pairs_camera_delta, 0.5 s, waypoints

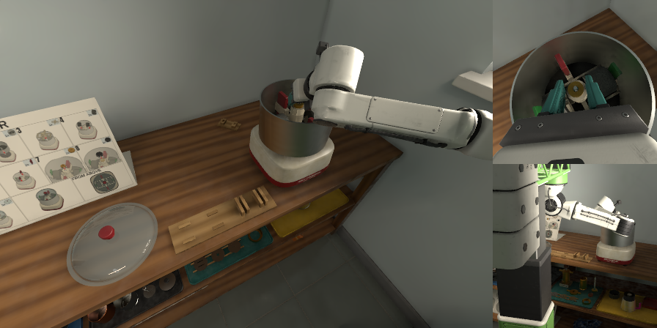R 157 -191 617, -7 -7 99, 99 -8 7, 40. Base. Camera 1401, 0 -66 -75

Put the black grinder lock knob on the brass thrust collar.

position x=+0 y=-5 z=-7 grip=+7
